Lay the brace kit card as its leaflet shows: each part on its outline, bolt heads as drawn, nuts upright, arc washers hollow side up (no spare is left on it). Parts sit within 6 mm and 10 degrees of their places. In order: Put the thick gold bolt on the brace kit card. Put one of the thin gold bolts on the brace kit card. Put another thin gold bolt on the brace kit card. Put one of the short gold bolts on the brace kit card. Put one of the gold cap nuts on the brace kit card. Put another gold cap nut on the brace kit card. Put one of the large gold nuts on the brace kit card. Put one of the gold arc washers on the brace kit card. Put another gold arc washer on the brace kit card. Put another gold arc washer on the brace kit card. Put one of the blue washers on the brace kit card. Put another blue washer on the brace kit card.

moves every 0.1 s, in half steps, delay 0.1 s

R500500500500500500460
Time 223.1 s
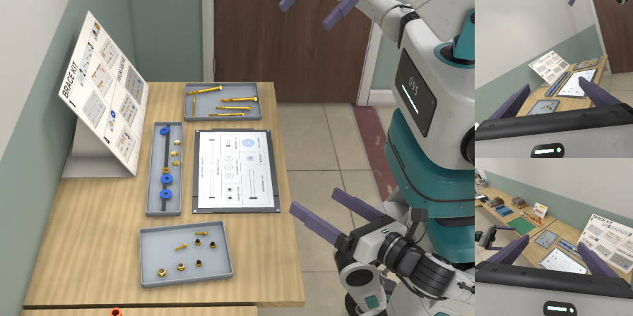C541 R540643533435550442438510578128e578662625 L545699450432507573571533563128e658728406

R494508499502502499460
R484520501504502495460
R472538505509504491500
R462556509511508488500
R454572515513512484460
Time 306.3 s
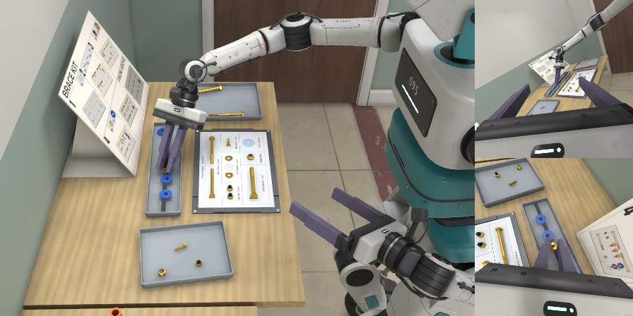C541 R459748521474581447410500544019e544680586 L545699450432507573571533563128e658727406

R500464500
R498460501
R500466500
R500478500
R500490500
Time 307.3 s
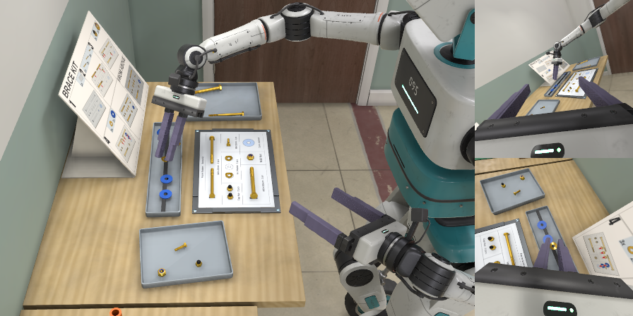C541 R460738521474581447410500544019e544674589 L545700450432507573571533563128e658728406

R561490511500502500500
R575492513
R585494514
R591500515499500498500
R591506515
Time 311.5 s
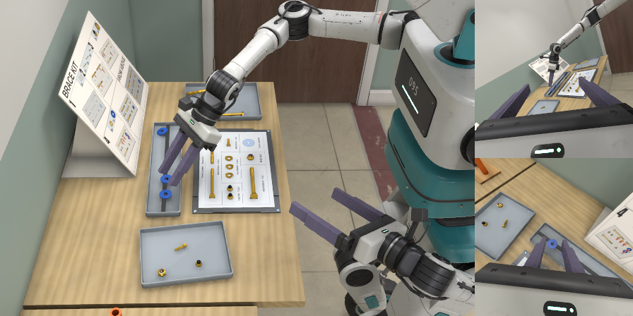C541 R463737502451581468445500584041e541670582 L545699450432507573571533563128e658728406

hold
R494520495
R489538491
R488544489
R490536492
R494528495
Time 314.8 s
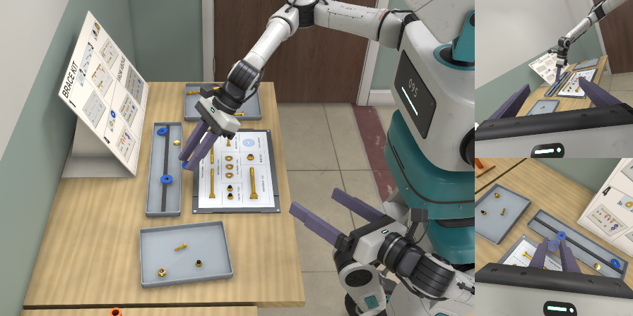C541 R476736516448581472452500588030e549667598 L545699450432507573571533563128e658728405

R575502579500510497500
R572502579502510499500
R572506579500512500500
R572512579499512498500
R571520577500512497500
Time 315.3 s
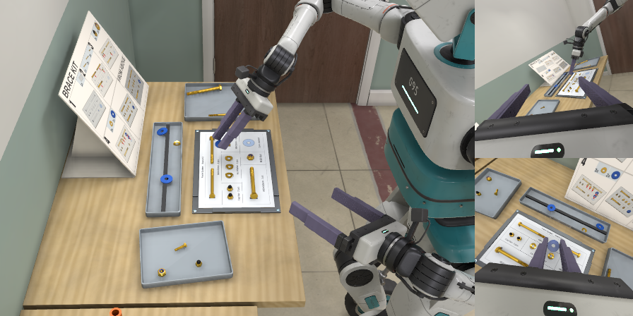C541 R496736537445581478462500592030e567667618 L545700450432507573571533563128e658728406

R568528572502510499500
R553538555502508499500
R536546538
R518544519499502498500
R506536508500502500500
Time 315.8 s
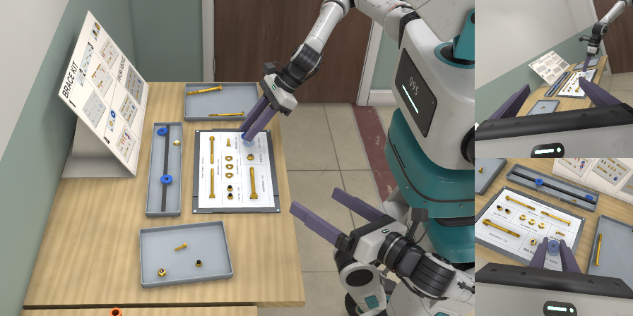C541 R512744554444581482469500595030e585669628 L545699450432507573571533563128e658728406

R501522502
R500510500
R500504500
R500502500
hold
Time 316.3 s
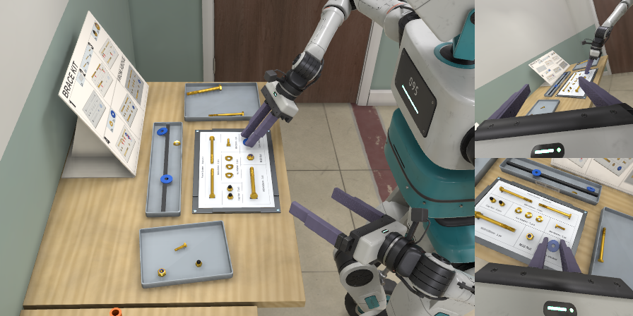C541 R513749555444581483470500595030e585670628 L545699450432507573571533563128e658728406

hold
R500500500500500500511
hold
hold
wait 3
R503492500
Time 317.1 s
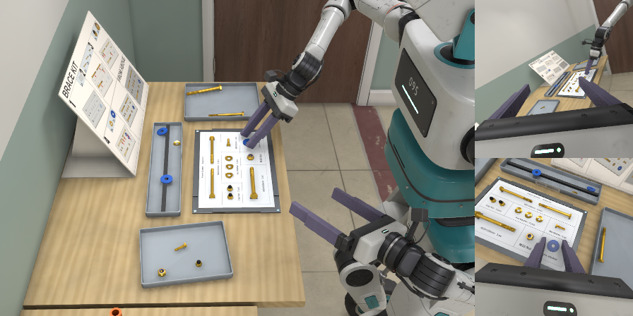C541 R513750555444581483470500595041e585670628 L545699450432507573571533563128e658728406

R507476503
R501460494500502500500
R485446481500504500500
R461448461500506500500e443488474
R437460444500510500500
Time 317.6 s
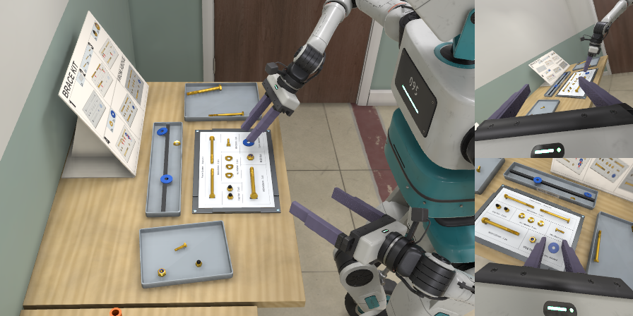C541 R512741553444581484472500596041e585669628 L545699450432507573571533563128e658728406

R421472436500512500500
R416482432500512500500
R416488432500512500500e409500419
R416492432500512500500e420496417 Le500502500
R414496433500510500500e429502413
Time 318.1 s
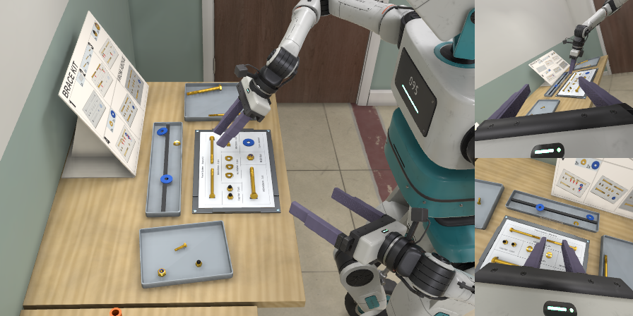C541 R492734536443582490482500598041e560668611 L545699450432507573570533563128e659727406

R414502433500510500500e438506412 Le498504497
R420504439500510503500e448506412
R429508447500510503500e463508426
R442510460
R459514473498504501500
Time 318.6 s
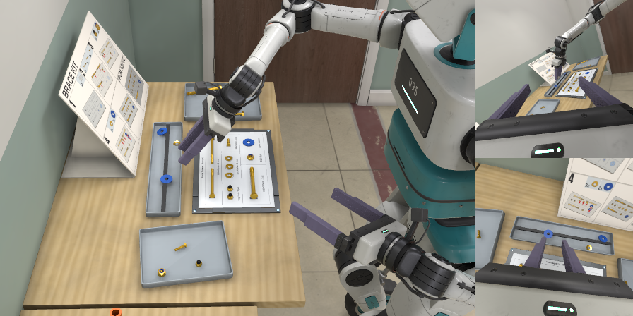C541 R469735519443582496492500600041e543669587 L545700450432507573571533563128e658728405

R472514485
R487510495
R494506499501500502500
hold
hold
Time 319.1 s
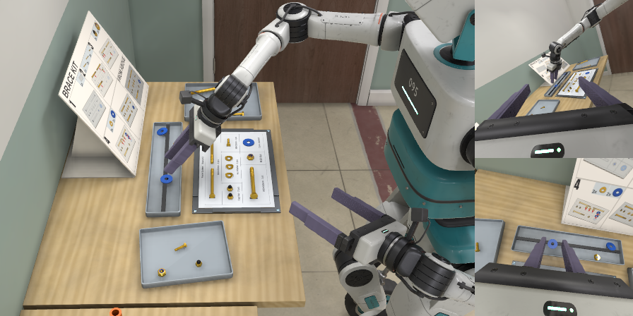C541 R463737515442582497494500600041e541671580 L545699450432507573571533563128e658728405

hold
R493520500
R486540500
R486546500
R487536499
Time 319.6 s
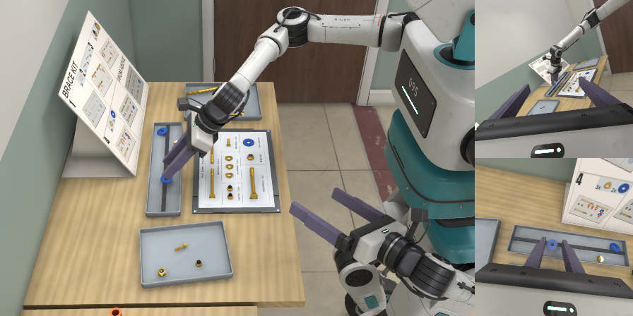C541 R461743515442582497494500600041e541673579 L545700450432507573571533563128e658728405

R492526499
R494514499
R497506500
hold
hold
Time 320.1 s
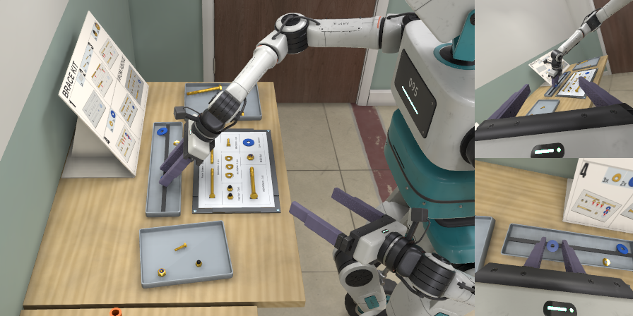C541 R459748515442582497494500600041e540676577 L545699450432507573571533563128e658728405

R500500500498500501460
hold
hold
hold
hold
hold
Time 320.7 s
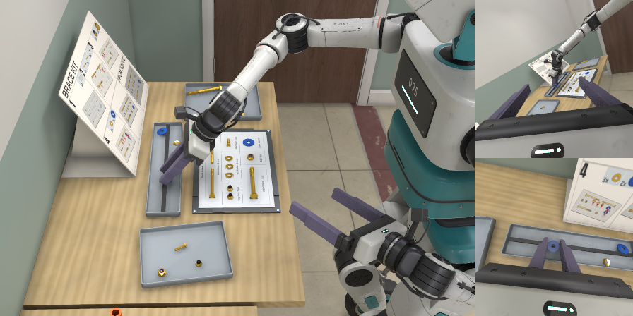C541 R459748515442581496494500600030e541676577 L545699450432507573571533563128e658728405

R500498500
R500492500502500499500
R500482500
R500468500
R500460500
R500464500
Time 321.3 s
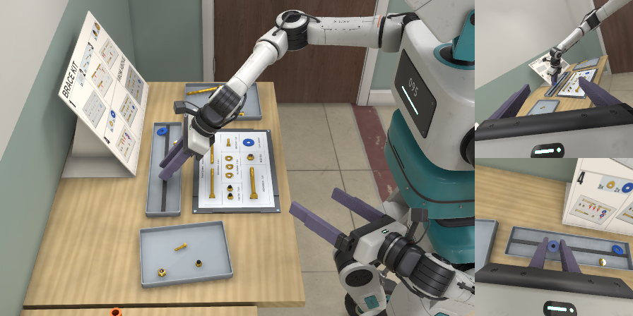C541 R459743515442582497494500600030e540675577 L545699450432507573571533563128e658728405

R500474500
R500486500
R500494500
hold
hold
R512498511
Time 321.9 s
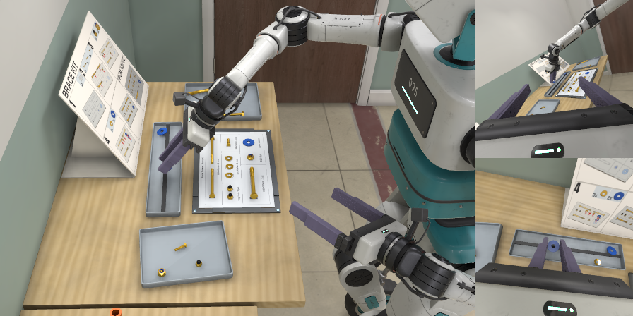C541 R459738515442582497494500600030e540672578 L545699450432507573571533563128e658728405

R528496522
R545492537e518486553
R559492546
R575492558
R585494565499502498500
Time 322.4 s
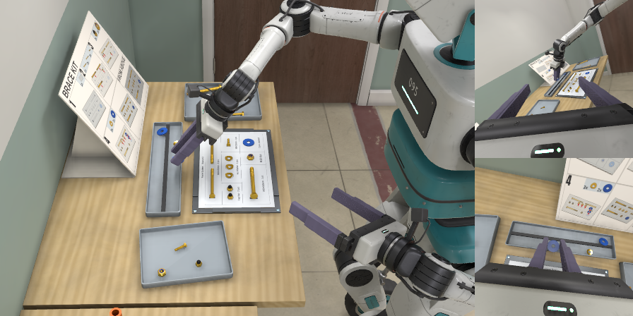C541 R468736522442581497494500600030e544670589 L545699450432507573571533563128e658728405

R589496567
R589500567502502499500
R589504567e560490572
R587508568
R586516567500502497500
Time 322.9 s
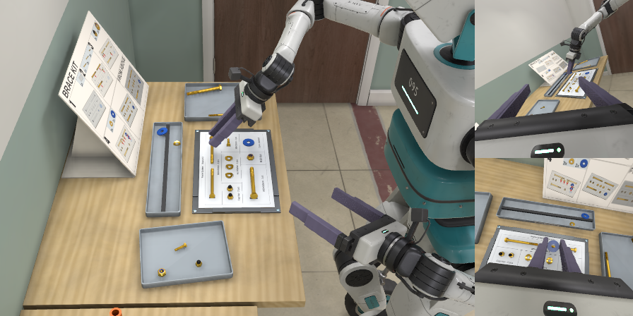C541 R492735540441581497495500600030e559668611 L545700450432507573571533563128e658728405

R584526564
R566538549
R543548533500502500500
R523546518
R507536507
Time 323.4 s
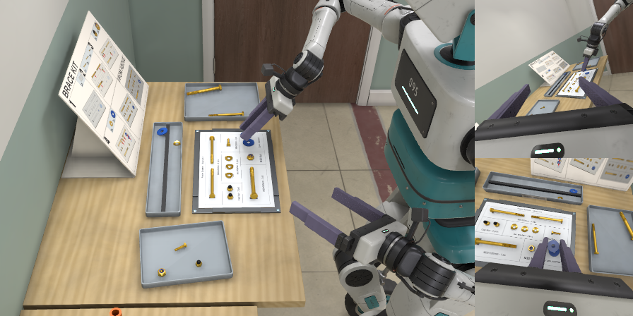C541 R511743554442581498496500600030e577671624 L545699450432507573571533563128e658728405

R501522502
R502514499
hold
hold
hold
